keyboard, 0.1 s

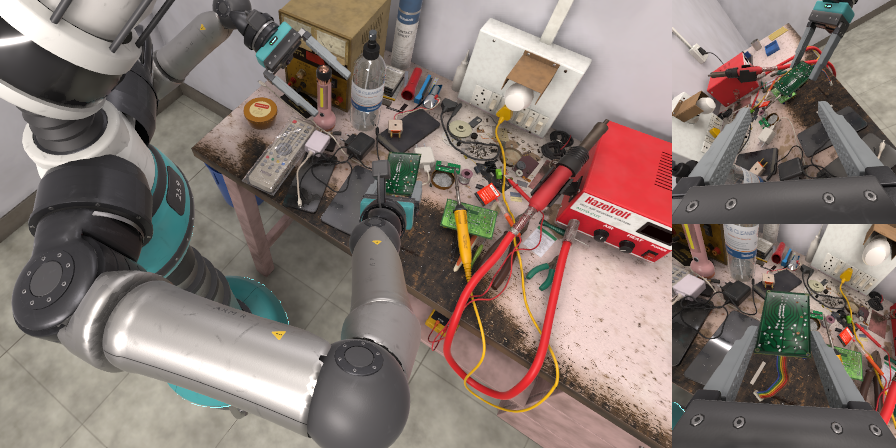R 120 656 454, 27 54 80, 96 -17 -21, 61. L -8 578 608, 77 34 -55, -64 37 -67, 80. Camera 1563, 1 87 49, 100 -1 0

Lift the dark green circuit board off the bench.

R> d2 r5 s4 q4 l1 x10 L> d9 r2 s9 i1 e3 j1
